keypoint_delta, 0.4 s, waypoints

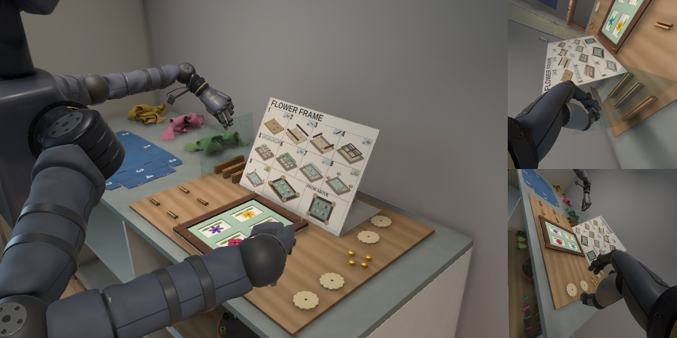R 8 541 691, 17 91 37, 0 -38 93, 48, tips 15 15 125, 23 78 126, 6 78 125, -10 40 66, -21 39 60. L -121 564 1499, 36 88 31, -65 0 76, 0, tips 17 -40 124, 25 -51 125, 8 -52 124, -10 -40 59, -21 -40 54. Base. Camera 748, -2 44 90, 100 5 0

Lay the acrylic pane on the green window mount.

R500500500t500500500i500500500m500499500r500500500l500500500 L499459500501499501501499501t503468484i494517491m497514492r500500499l500499498 B500500500
